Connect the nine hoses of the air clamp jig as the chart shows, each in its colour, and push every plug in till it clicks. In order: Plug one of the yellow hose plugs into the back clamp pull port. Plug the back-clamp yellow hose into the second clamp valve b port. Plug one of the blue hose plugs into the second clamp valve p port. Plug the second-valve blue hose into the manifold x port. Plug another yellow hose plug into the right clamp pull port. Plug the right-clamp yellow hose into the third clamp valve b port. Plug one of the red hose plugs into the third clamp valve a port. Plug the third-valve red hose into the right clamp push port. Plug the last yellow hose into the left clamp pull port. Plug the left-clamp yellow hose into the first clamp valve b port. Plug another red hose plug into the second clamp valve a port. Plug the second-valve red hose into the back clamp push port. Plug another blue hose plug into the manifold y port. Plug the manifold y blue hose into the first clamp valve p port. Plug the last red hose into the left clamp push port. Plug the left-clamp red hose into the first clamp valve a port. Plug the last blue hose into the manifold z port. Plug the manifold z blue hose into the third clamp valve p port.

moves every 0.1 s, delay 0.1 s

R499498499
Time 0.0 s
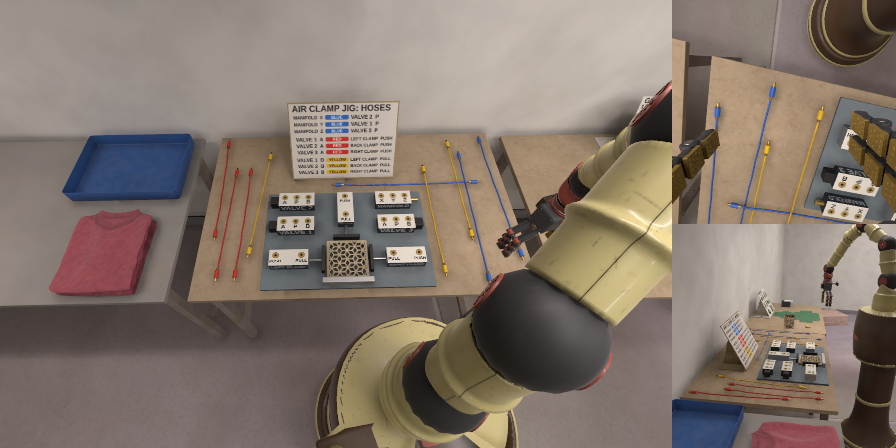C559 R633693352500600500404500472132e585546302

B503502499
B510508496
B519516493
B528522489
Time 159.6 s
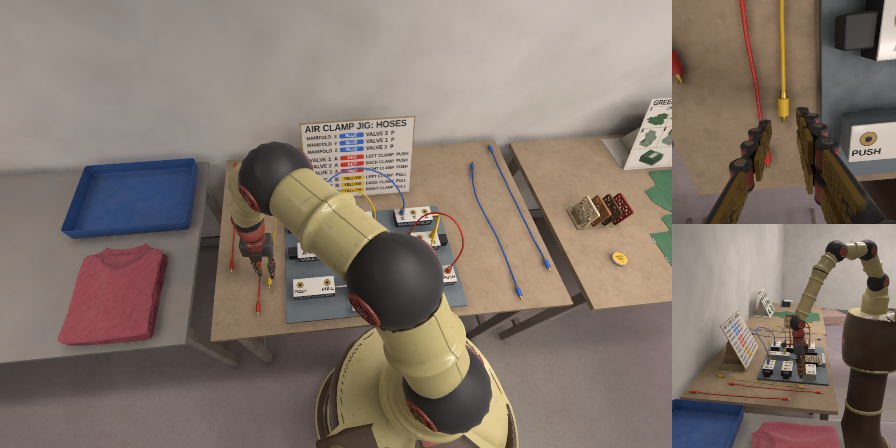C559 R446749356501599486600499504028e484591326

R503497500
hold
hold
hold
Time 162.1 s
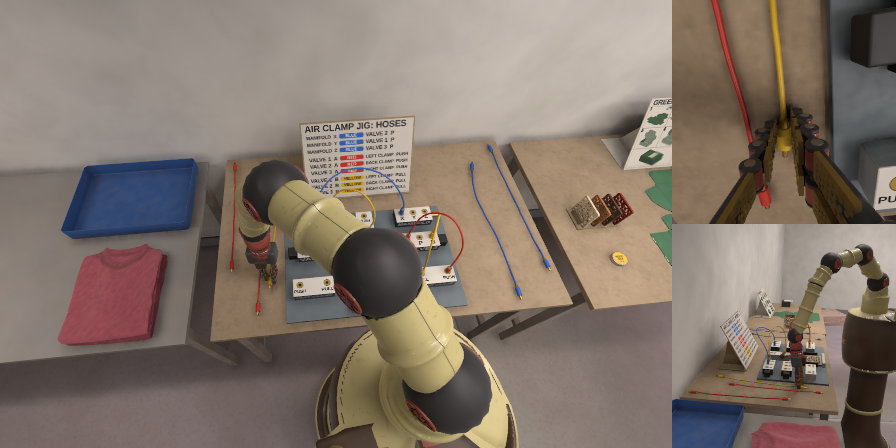C559 R446766358501599486600499499015e481605330

R501457498502500501500e509471489
R503439497504500500500
R505430496509501499500
R505428496514502499500
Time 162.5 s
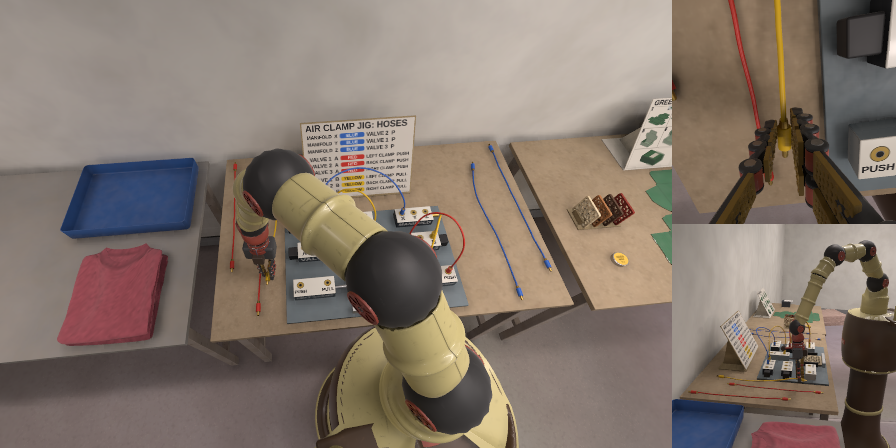C559 R447748357499600491600501499015e487585321

R507431495517503499500
R511435495518503498500
R518443496517503498500
R527453497516503498500
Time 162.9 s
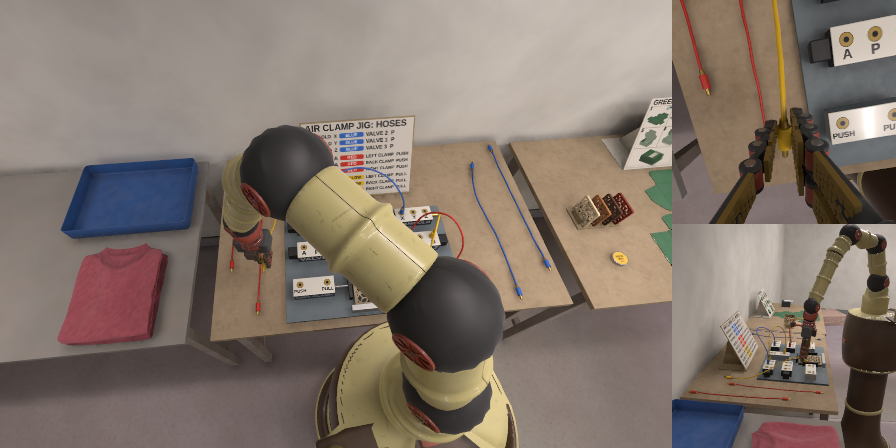C559 R450720356500599515600501495015e496563305

R538466498516503498500
R549480500517503498500
R555493501517503497500
R555503502518503497500e523510480
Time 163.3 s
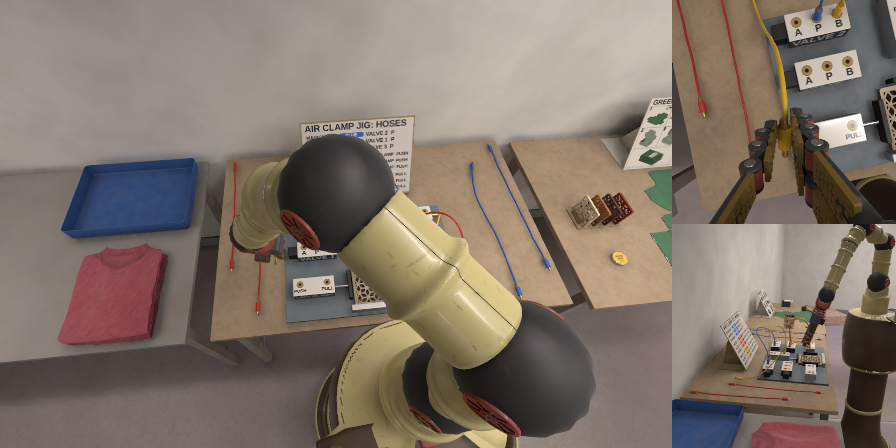C559 R466709356503593537600500491015e512559290

R554509503519504497500
R551516503519503498500e513524489
R548523503518503498500
R538534500516503498500e486534509
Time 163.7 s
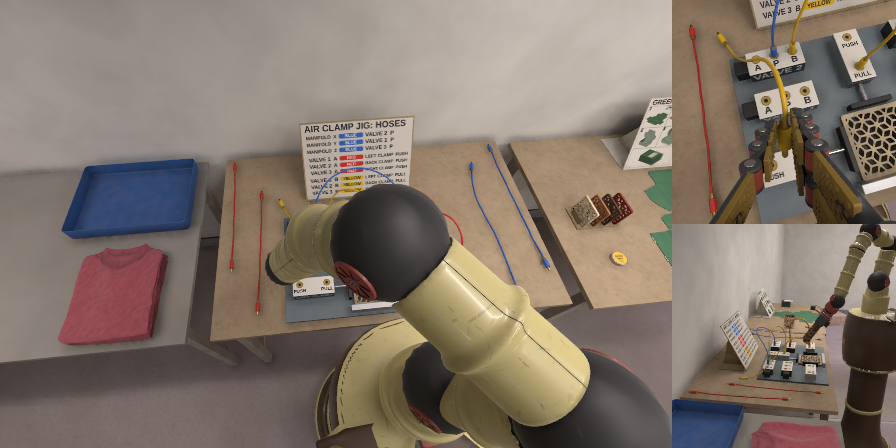C559 R487714357508581559599500487015e518567285

R528542500514503498500
R517547498510501498500
R511545496506500499500
R507536494
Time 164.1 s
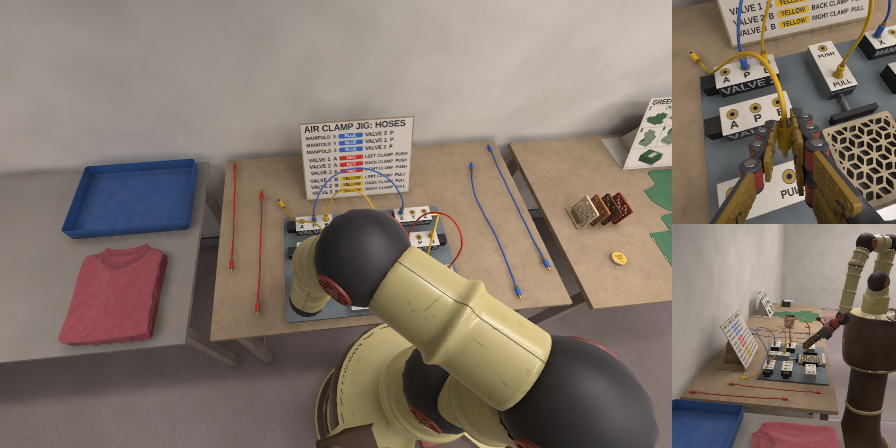C559 R497732357513569571599499483015e508586292

R504526495501500501500
R503514496
R502505498
Re475500519
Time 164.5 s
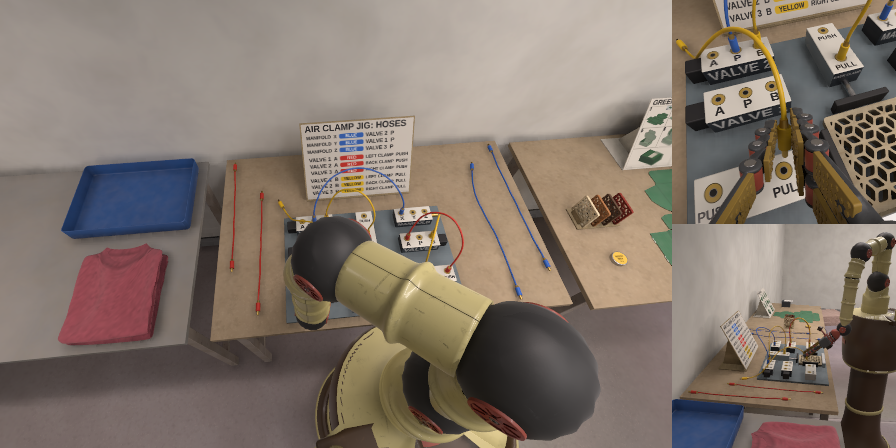C559 R499742356512568572599499483015e504592294

Re475499519
Re475498518
hold
Re496501502
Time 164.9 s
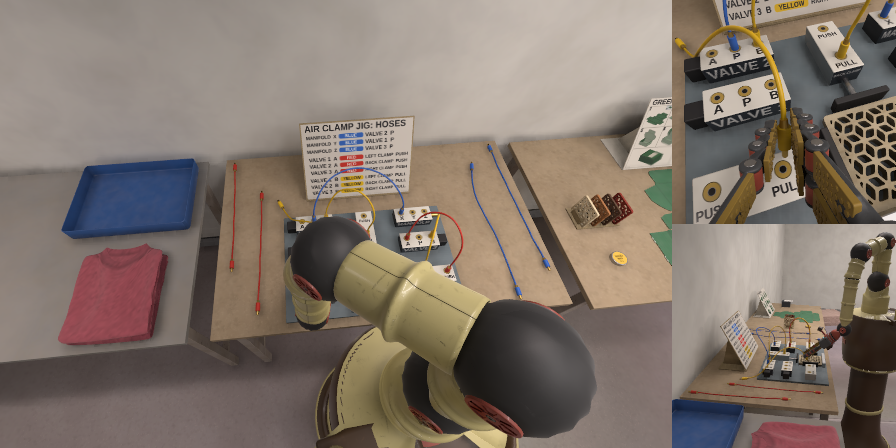C559 R498742356512569572599500483015e504592295

hold
hold
hold
hold
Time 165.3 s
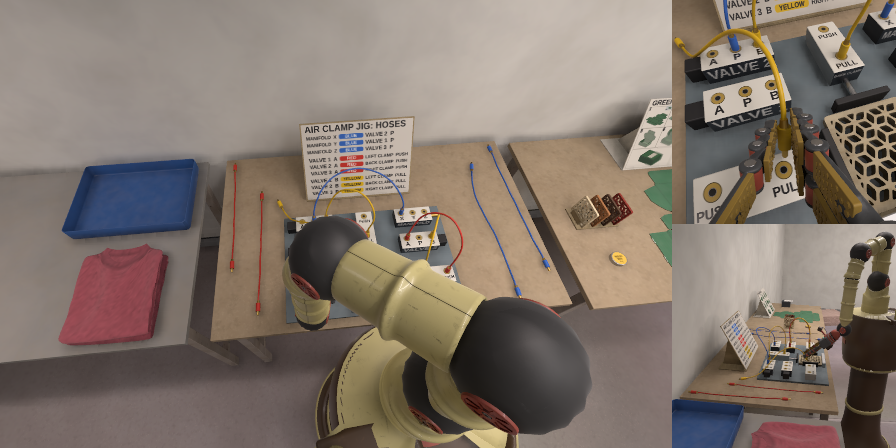C559 R498743356512569572599500483015e503593295

hold
hold
R500507495e490508504
R498515492e480515507
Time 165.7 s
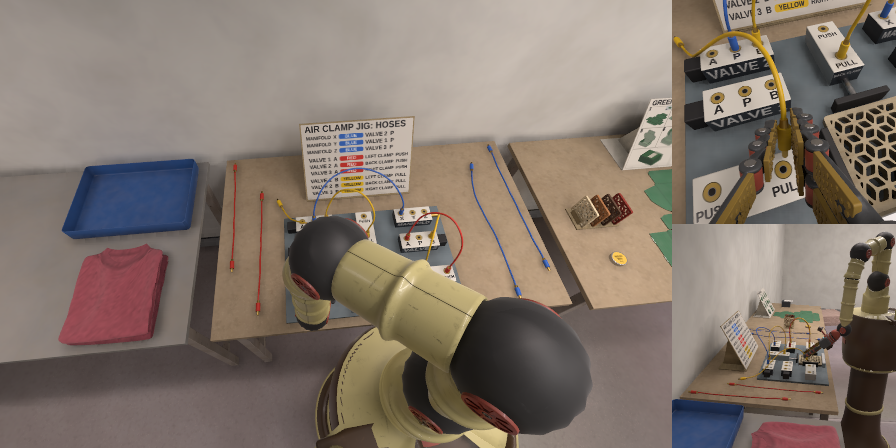C559 R498744356512569572599500483015e502593296

R498518493e479518509
R499513497e486514508
R501506499
hold
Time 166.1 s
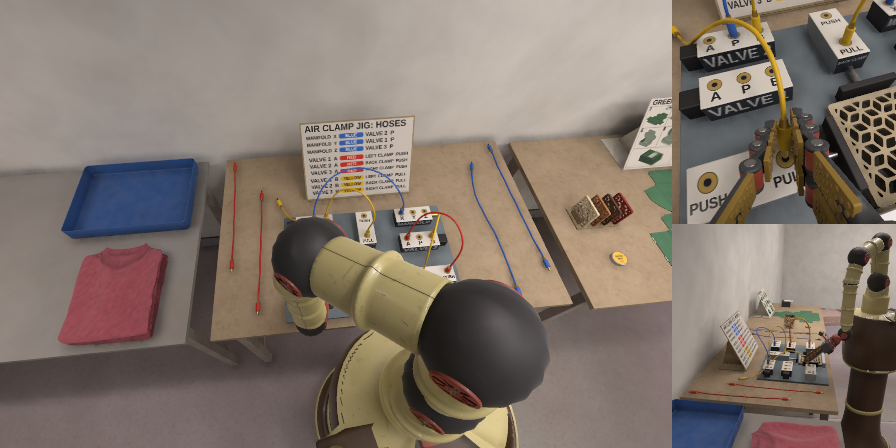C559 R498749354513568572599499483015e497598298

R502499500
hold
hold
R501500500
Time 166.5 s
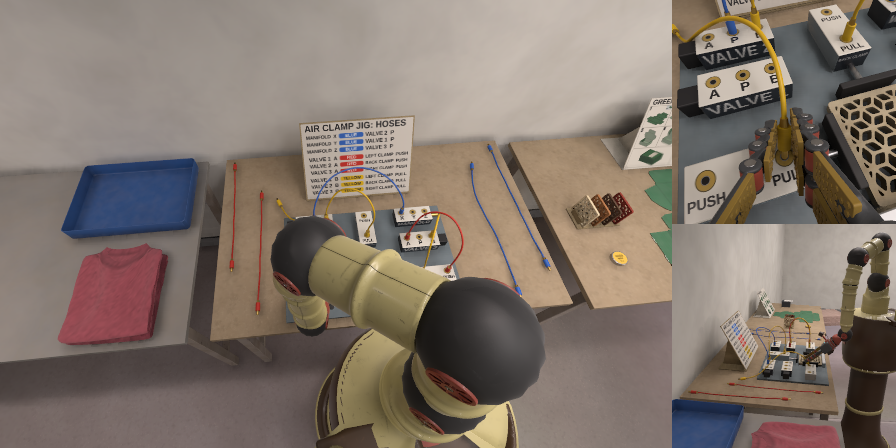C559 R497749354512569572599500484015e496598299

R501501500e495504504
Re495504503
hold
hold
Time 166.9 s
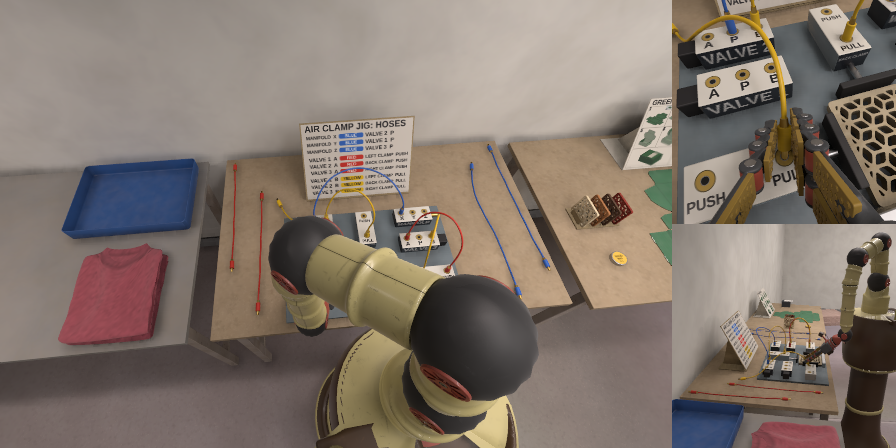C559 R497750354512569572599500483015e495599299

R502500500
hold
R502500499
R502502496e493504501
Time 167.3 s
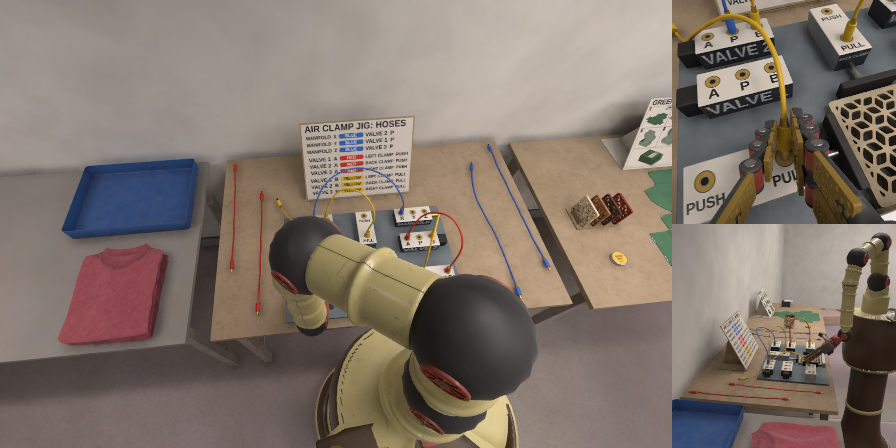C559 R497750354512569572599500483015e495599299

R502501493
R501501489
R501501486
R501501484
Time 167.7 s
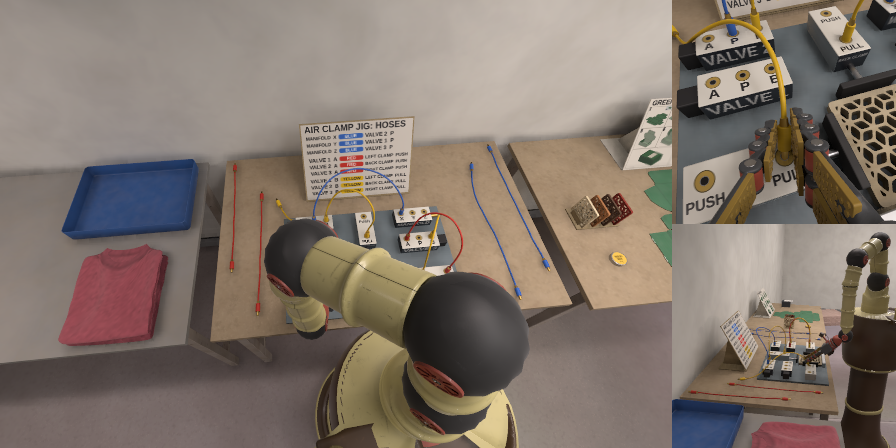C559 R497751351513567573599500483015e492600297

R501503485
R502506489
R502508495
R503509498
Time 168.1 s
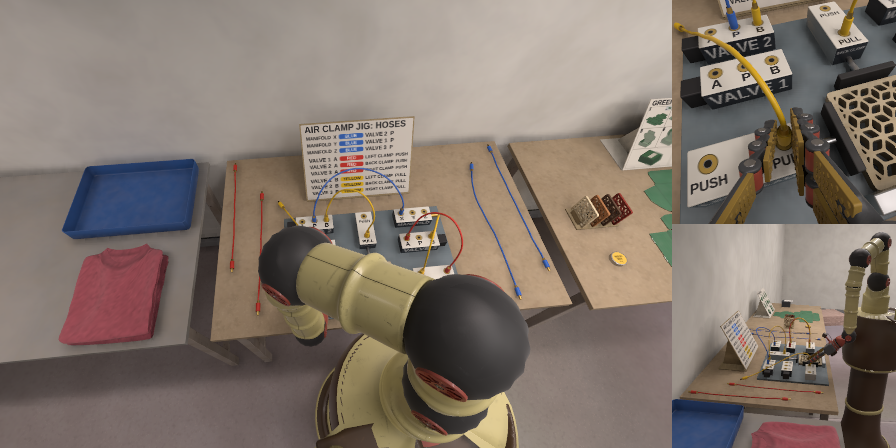C559 R496751350512567573599500483015e492601297

R504509499
R504507499
R504507499
hold
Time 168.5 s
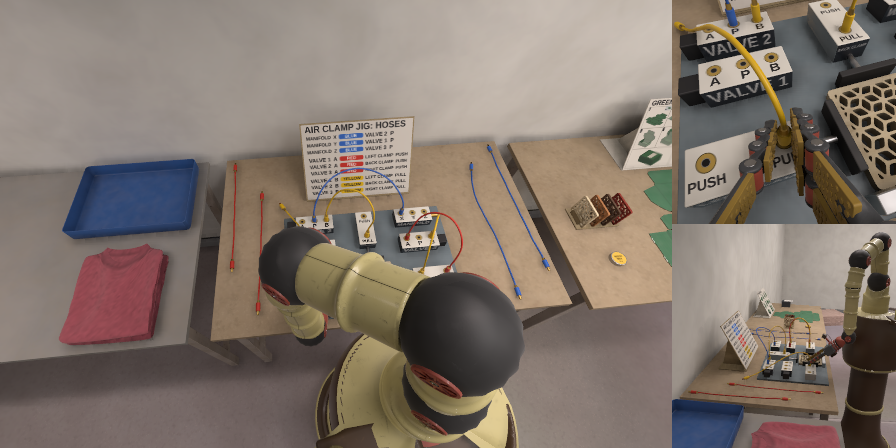C559 R496752350512567573599500483015e491602298

hold
R502502500
R502497500
R501496500
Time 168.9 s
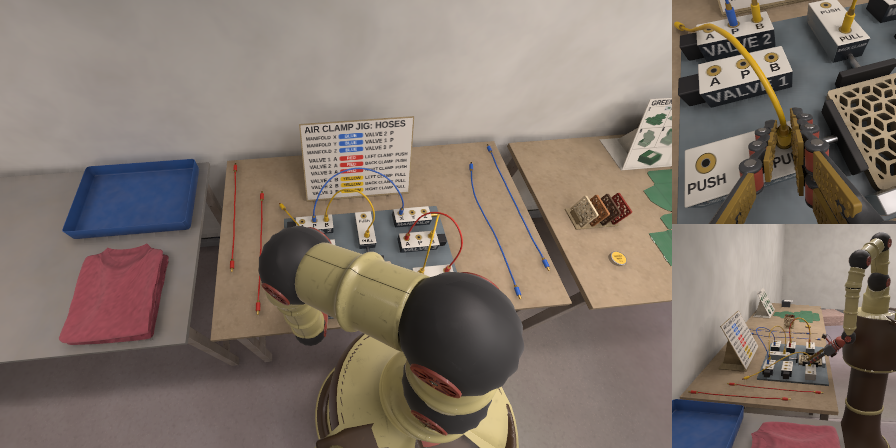C559 R496752350512569572599499483015e492601297

Re482500511
Re481502510
Re485501507
hold
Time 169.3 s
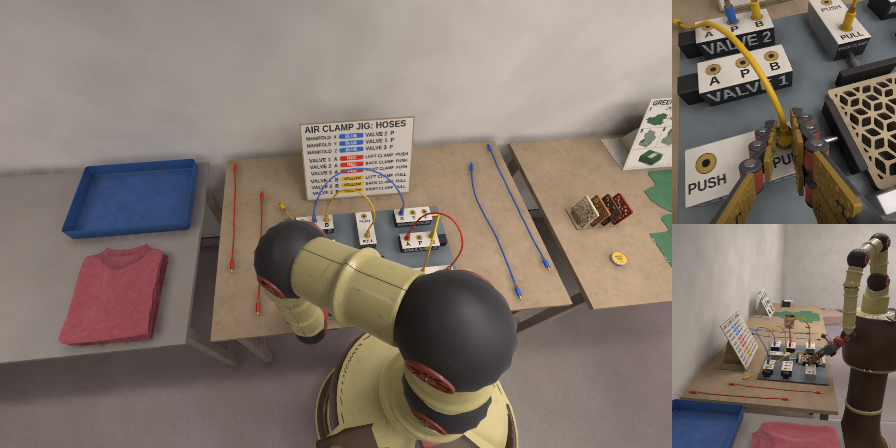C559 R497752349512569571599500484015e489600299

hold
R502498499500500500500
hold
hold
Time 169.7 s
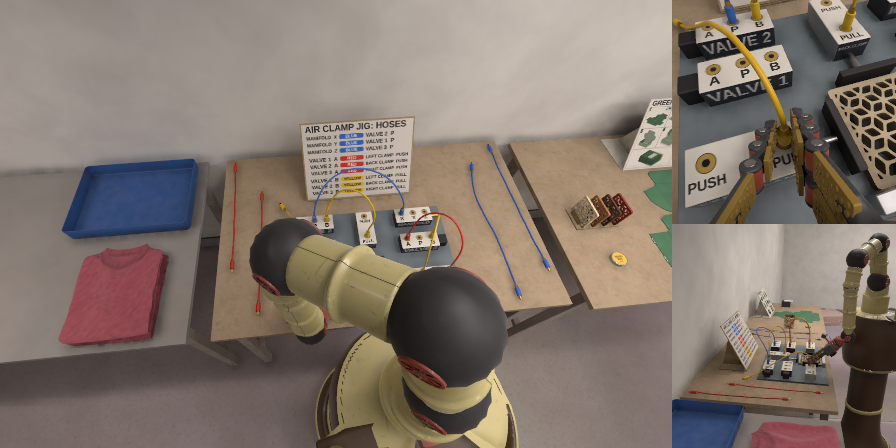C559 R497752349512569571599500484015e489600299

hold
R501498499500500500500
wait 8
R501498499500500500514
hold
hold
hold
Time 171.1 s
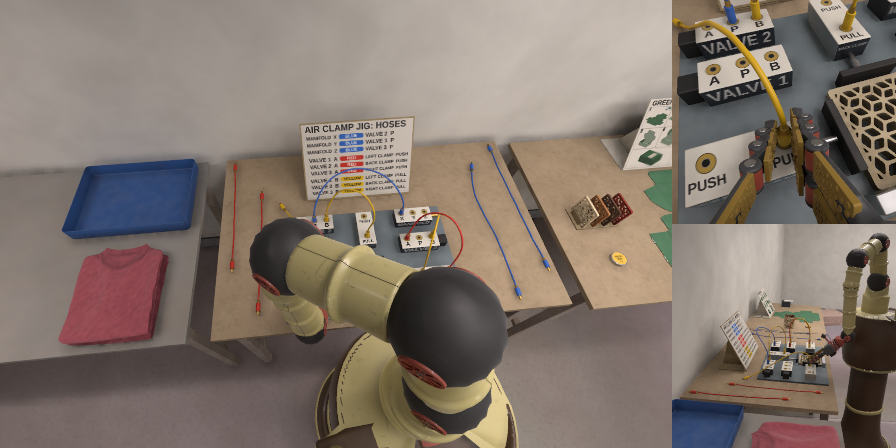C559 R497752349512569571599499484015e489600299

hold
hold
hold
hold
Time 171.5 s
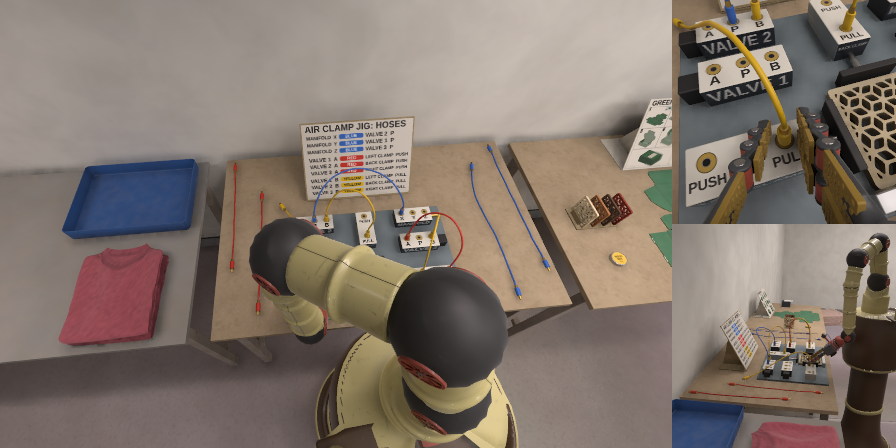C559 R496752349512569571599499484029e489600299

R501494496501500500500
R499482487
R498469478
R497458475
R499451483499502500500
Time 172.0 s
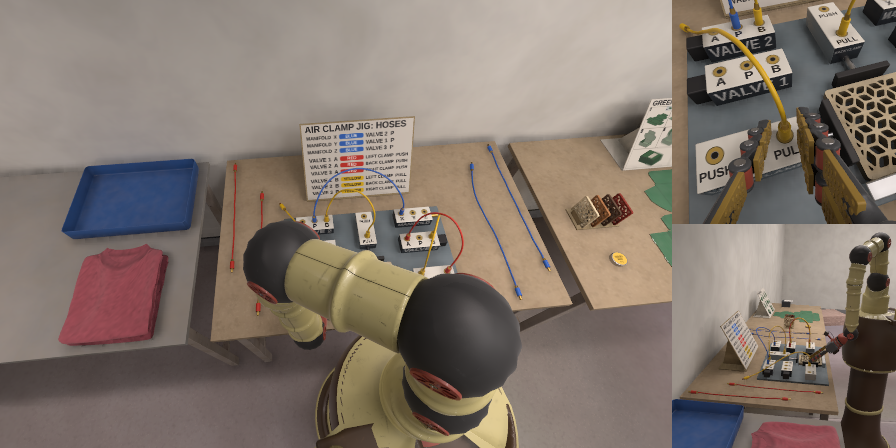C559 R496741342512569572599500484029e489590291

R500446500498507500500
R501445516495514501500
R501448526492522502500
R498456531490528504500
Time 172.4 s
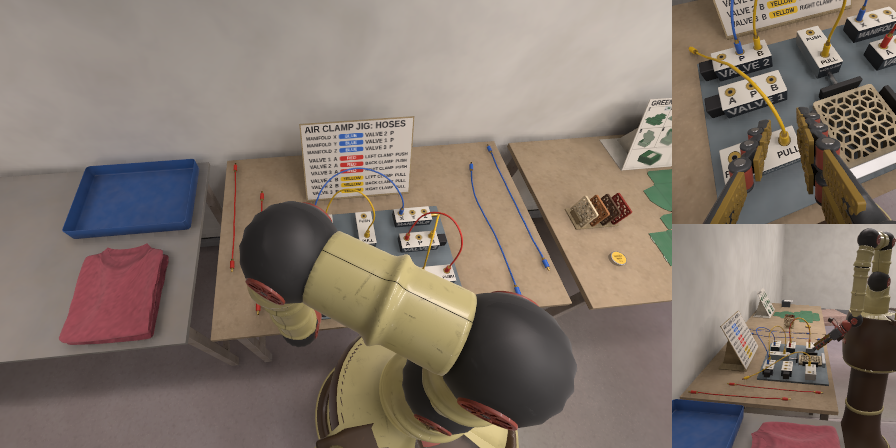C559 R495720347522574564594500467029e496566292

R493467535489531505500
R487479539489533506500
R482489542490533508500
R480498542491533509500
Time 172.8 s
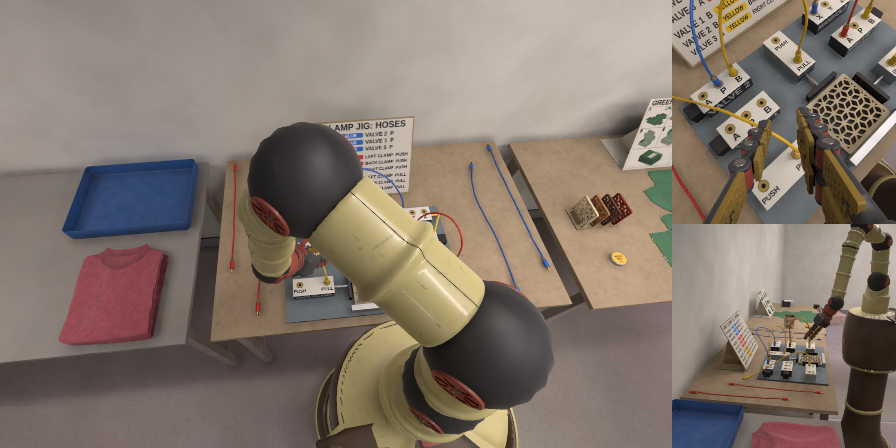C559 R491711360537584541574500433029e497557306

R479504541492533511500
R478508540494532512500
R478510539496532512500
R477512538497532513500
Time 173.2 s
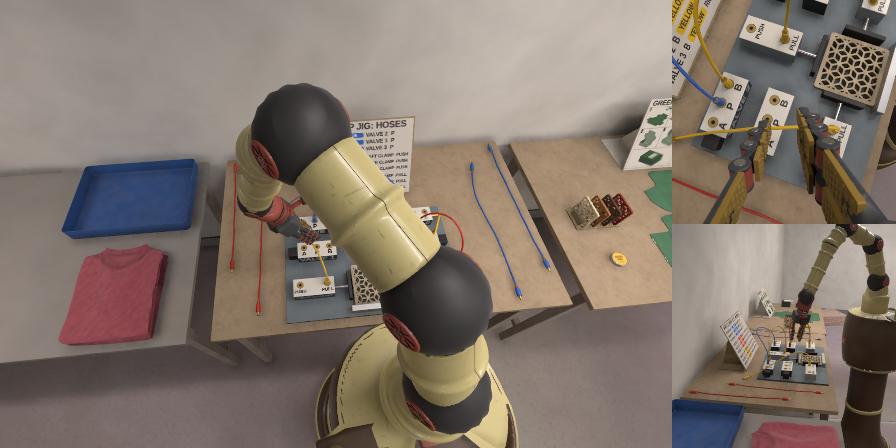C559 R482713376536592513536499407029e496564322

R477513539499532514500
R478514540500532514500
R478515539502532514500
R479516539503532514500
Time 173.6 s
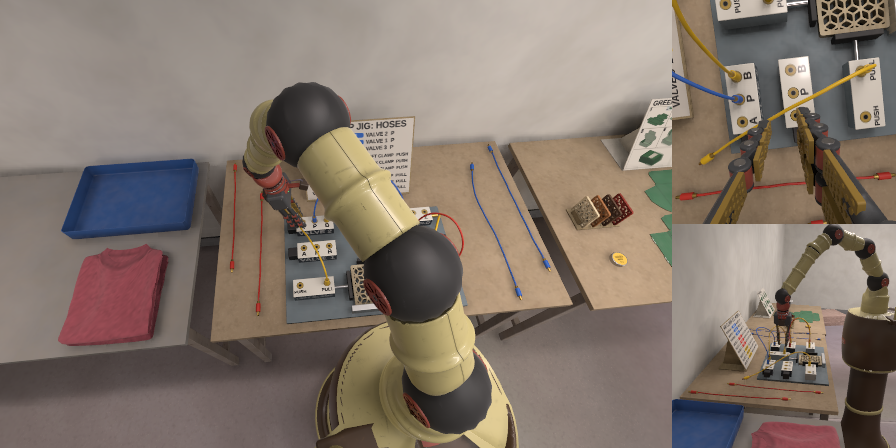C559 R472719393521598497490499401029e498575336

R480516539505532513500
R480517541507532513500
R480519541508532512500
R479523543508530511500
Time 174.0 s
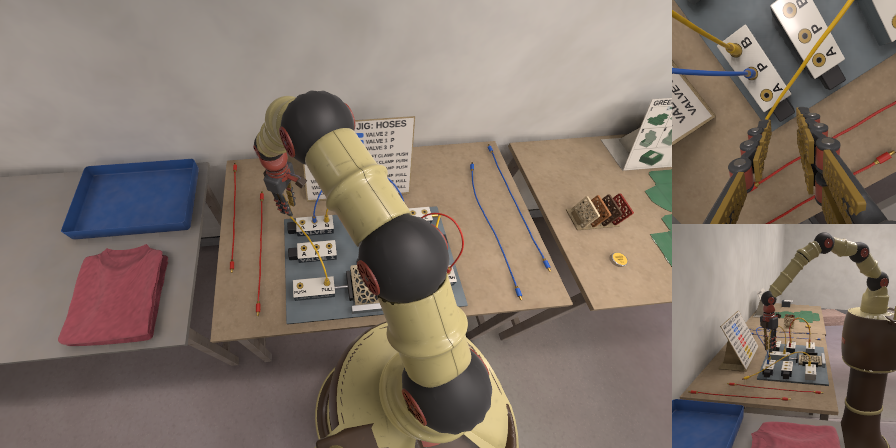C559 R463727409502600499446500416029e499586344

R478528546508526509500
R479532544507520506500
R484534536505511503500
R490531524504504502500
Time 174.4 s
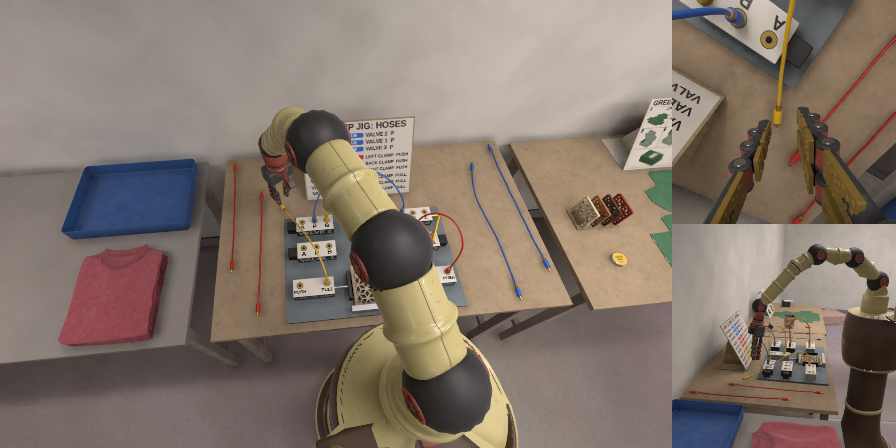C559 R453742430493599509421500439029e497605351

R496525510
R500515502502500501500
R501506498
hold
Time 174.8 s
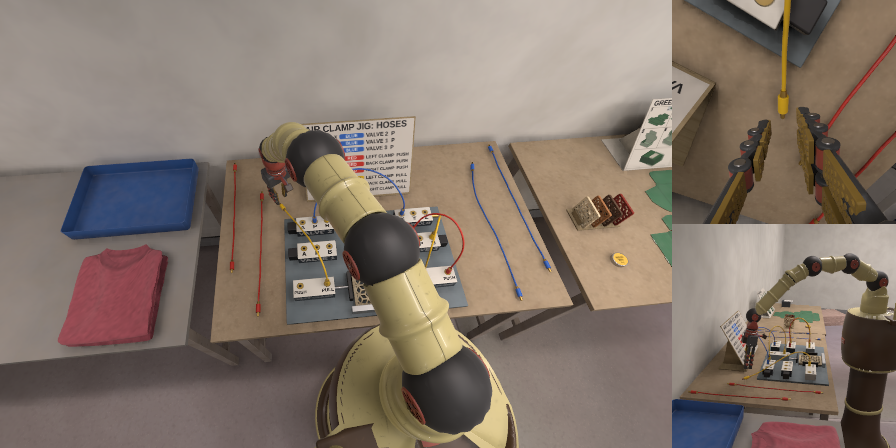C559 R452749433492599510420500440029e496613353

hold
hold
R503506498497501498500
R504513497494503495500
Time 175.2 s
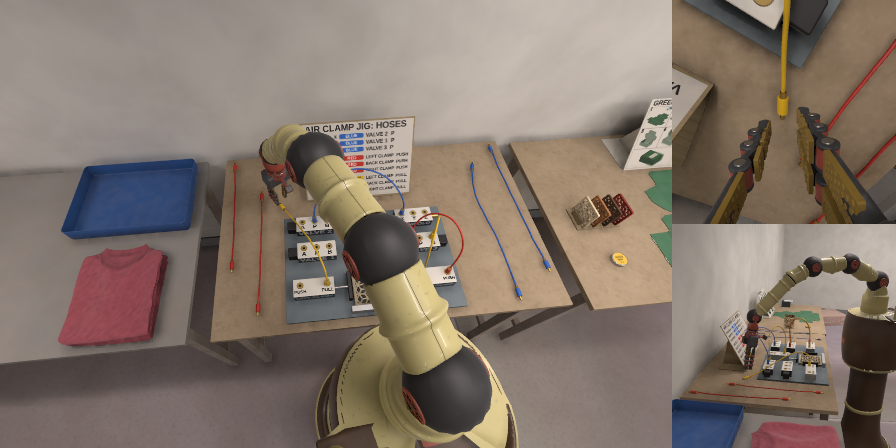C559 R452750433492599510420500440029e496615354

R504520496490504493500
R503520496489504492500
R504520495491503493500
R504518496495502496500
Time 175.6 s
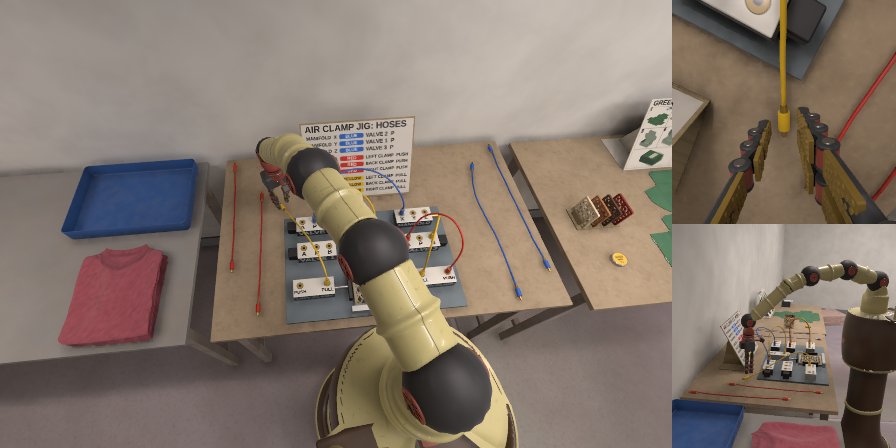C559 R453759431503600496417500444029e493633356

R503515497498501499500
R502512498
R502506498
hold
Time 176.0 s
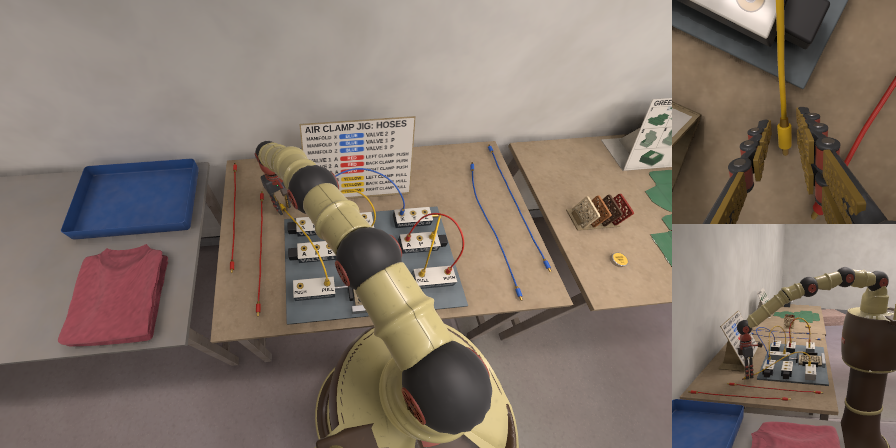C559 R453765431505600493417500445029e493642356

hold
hold
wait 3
R502497498
hold
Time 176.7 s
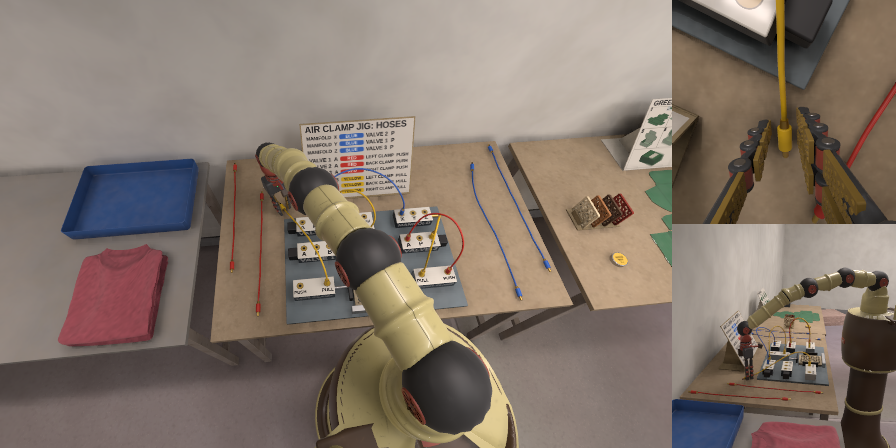C559 R453766431505600493417500445029e494641356

hold
R501497498500500500471
hold
hold
R502498498
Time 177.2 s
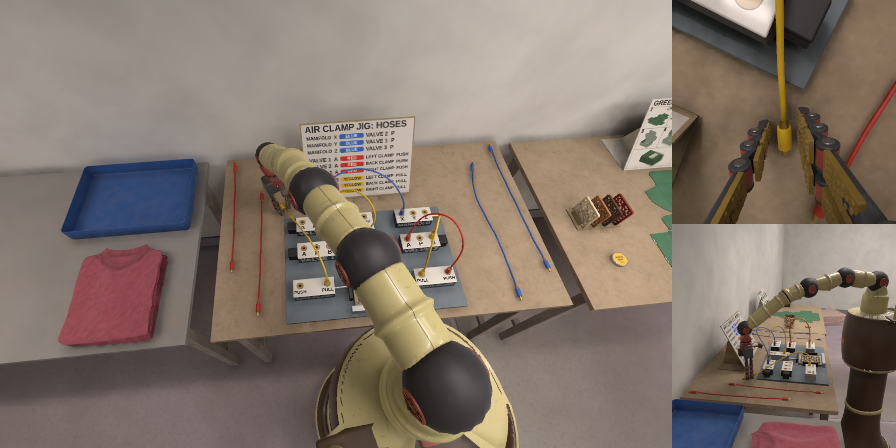C559 R453765431505600493417500445026e493641356

hold
hold
hold
hold
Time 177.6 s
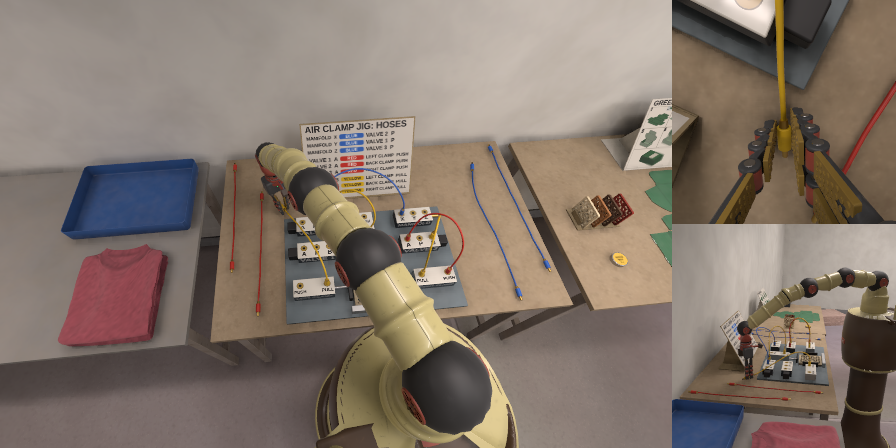C559 R453766431505600493417500445015e493641356

R502490498
R502476498
R503456498
R505440495500498500500
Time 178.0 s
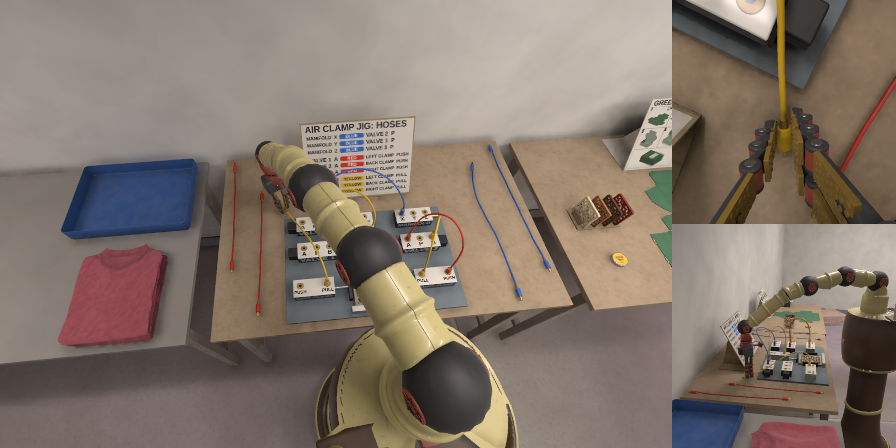C559 R454760430505600493417500445015e494631356

R509431492499496499500
R514428489498493499500
R518429485496490498500
R522431482494488495500
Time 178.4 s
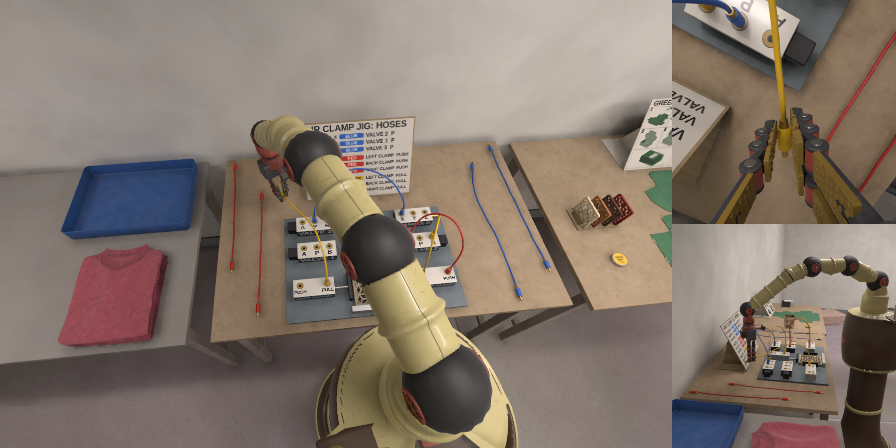C559 R458729426506600493422500437015e497603352

R526434478491488492500
R529437474489488489500
R533444468488487487500
R536453461488487486500
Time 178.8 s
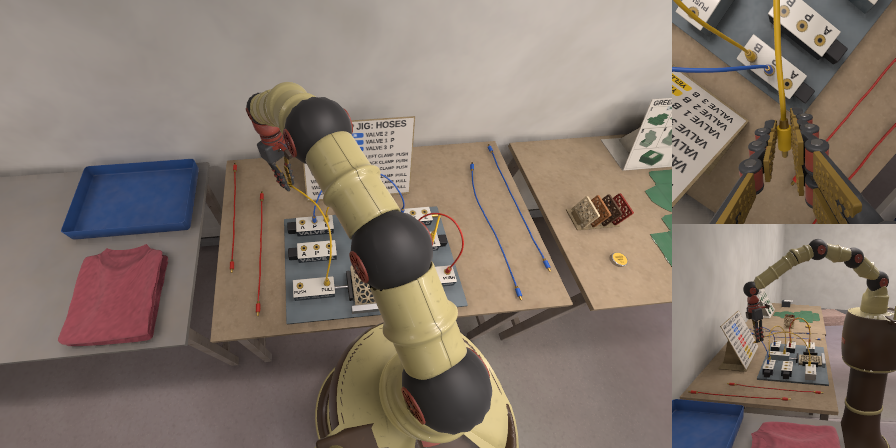C559 R469704416520596483435501424015e499585346

R537469455489489486500
R535485454490490487500
R530506456491490487500
R524525462491490487500
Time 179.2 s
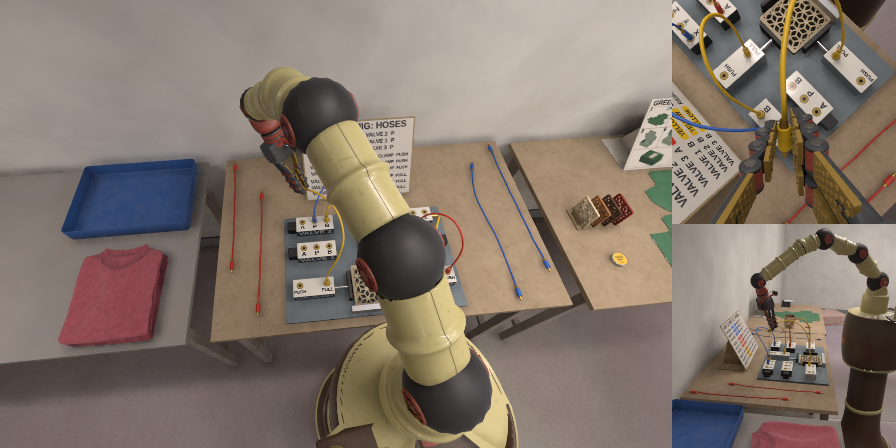C559 R481697400538590476445500416015e499576340

R521542468492489486500
R525555475492489485500
R529560479493489486500
R532559483495491487500
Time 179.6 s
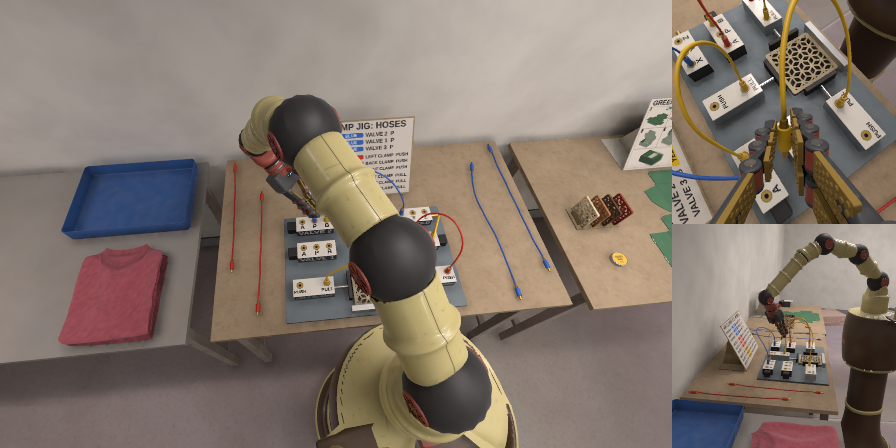C559 R491716389558577473459499409015e491592344

R531553486497493491500
R527546488499496495500
R521535491500498498500
R515524494
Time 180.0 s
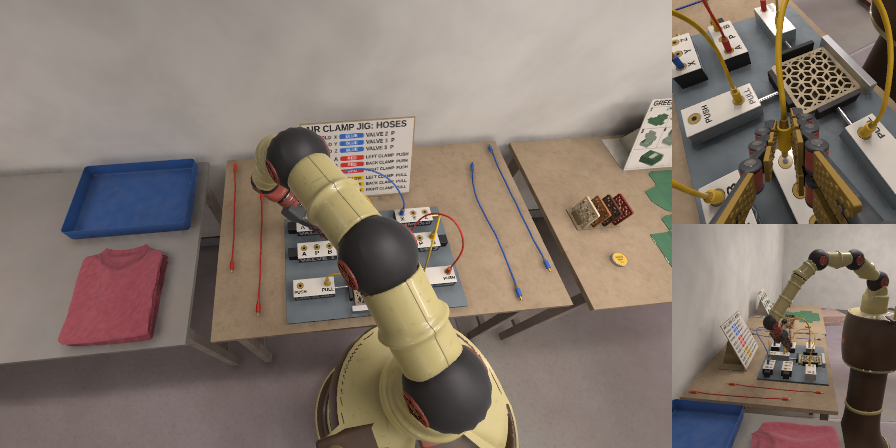C559 R503739383569567475466500406015e489607347

R509514497
R504505499
hold
hold
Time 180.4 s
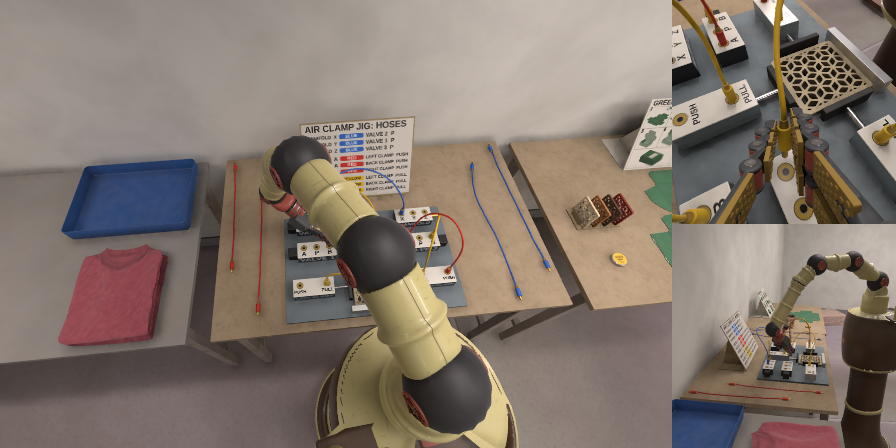C559 R505743382569568475467500406015e490610348

hold
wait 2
R501499500
hold
hold
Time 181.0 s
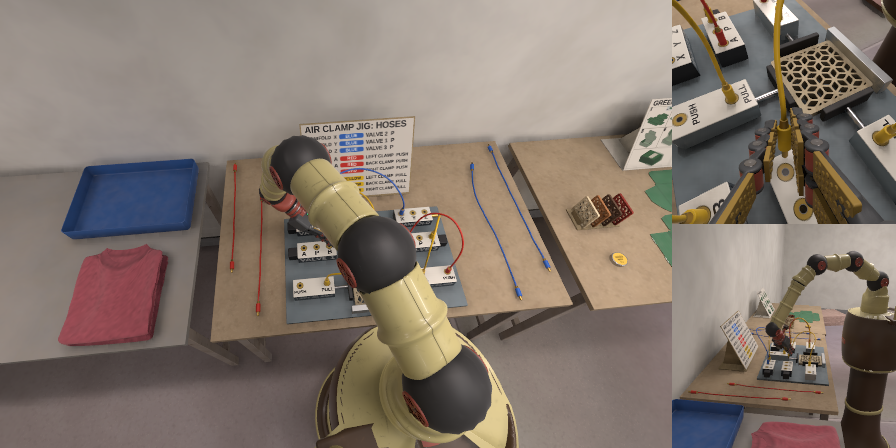C559 R505743382569568475467500406015e490610348

hold
R497506501
R493514502
R494517502
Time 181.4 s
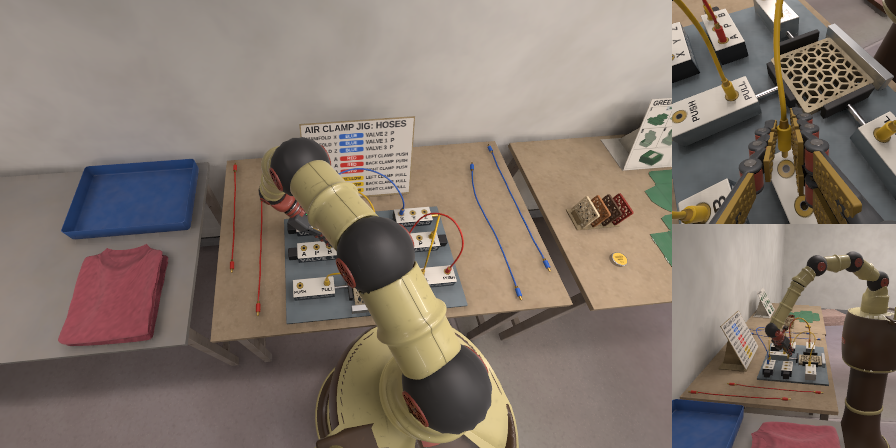C559 R503746383569567475466500406015e488614349

R497513501
R500507499
hold
hold
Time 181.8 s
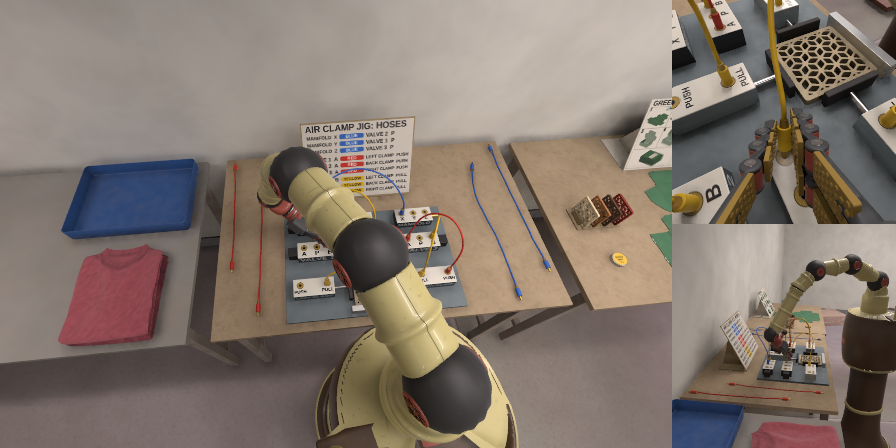C559 R502750383569568475467500406015e488617349

hold
hold
R500500500
R498501500
